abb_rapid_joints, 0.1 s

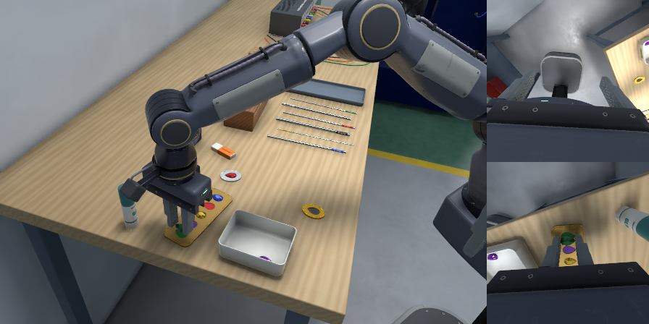R joints 27 54 3 50 -22 69 -40, 583 -476 32, 0 0 -100, 38 -92 0, 24. L joints -39 36 2 73 -16 84 43, 445 -37 269, 0 0 -100, 0 -100 0, 110. Torso joints 526. Camera 787 -46 555, -49 -61 -63, -81 59 5
T_ROB_R: MoveAbsJ [26.7,54.1,3.2,49.9,-22.2,68.9,-40.5], vmax, fine, tool0;
T_ROB_R: g_MoveTo 23.9;
T_ROB_L: MoveAbsJ [-38.5,36.4,1.5,73.0,-16.3,84.1,43.4], vmax, fine, tool0;
T_ROB_L: g_MoveTo 110.0;
Set_torso [526.1];

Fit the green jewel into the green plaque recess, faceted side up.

T_ROB_R: MoveAbsJ [27.0,55.1,3.1,50.2,-22.3,67.5,-40.4], vmax, fine, tool0;
T_ROB_R: g_MoveTo 19.2;
